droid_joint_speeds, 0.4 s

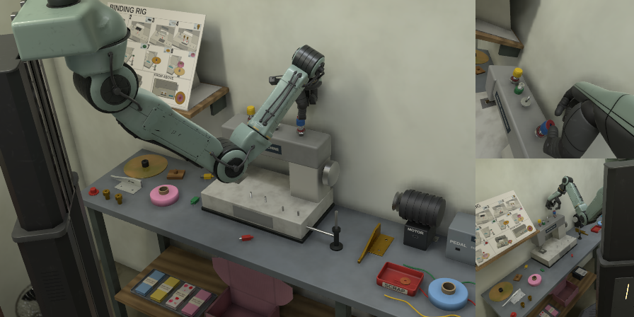R joints -26 36 96 33 -104 -39, 577 373 353, 0 5 -100, 16 99 5, 13, tips 22 34 129, 23 79 131, 8 53 90, -13 49 80. Torso joints 711. Base. Camera 288 -1256 1205, 4 86 -52, 99 -10 -9

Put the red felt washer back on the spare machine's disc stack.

[0.01, -0.01, -0.01, 0.00, 0.01, -0.01, 0.88, 0.000, 0.000, 0.000, 0.000, 0.000, 0.000, 0.000, 0.000, 0.000, 0.000, 0.000, 0.000, 0.000, 0.000, 0.000, 0.000]
